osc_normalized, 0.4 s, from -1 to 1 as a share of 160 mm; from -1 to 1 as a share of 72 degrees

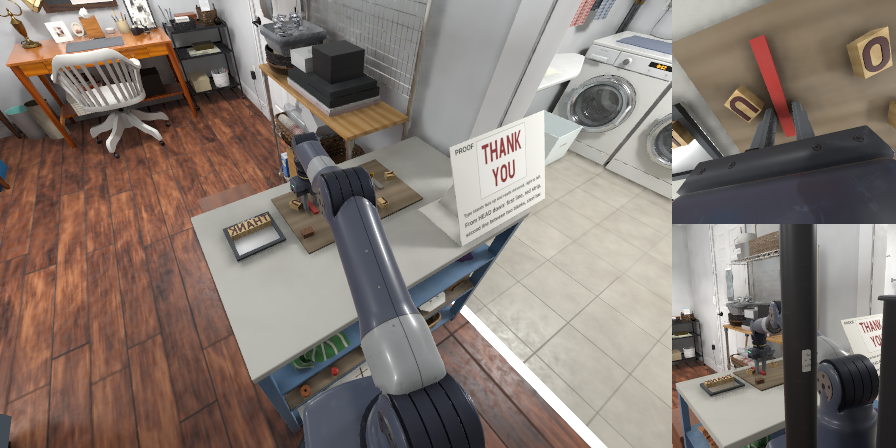R 729 73 24, 0 0 -100, 34 -94 0, 26. Base. Head -12 47. Camera 20 137 688, 67 -14 -73, -21 -98 0

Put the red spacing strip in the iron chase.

[0.002, 0.001, -0.003, 0.000, 0.000, 0.000, 1.00, 0.000, 0.000, 0.000, 0.000, 0.000]
